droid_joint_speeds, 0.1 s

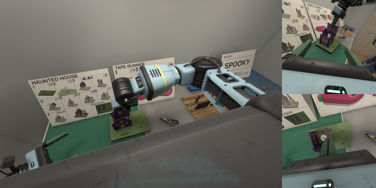R joints 89 19 -95 111 -117 87 -86, 402 -28 158, 26 0 -96, -1 -100 0, 2. L joints -22 27 18 124 110 -63 101, 286 238 160, 45 -88 -14, -89 -46 -1, 109. Torso joints 510. Base. Camera 97 -21 623, 62 -18 -76, -28 -96 0

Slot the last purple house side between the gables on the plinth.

[-0.13, -0.01, -0.10, -0.08, -0.17, -0.11, 0.00, 1.00, 0.00, 0.00, 0.00, 0.00, 0.00, 0.00, 0.00, 0.01, 0.000, 0.000, 0.000, 0.00]
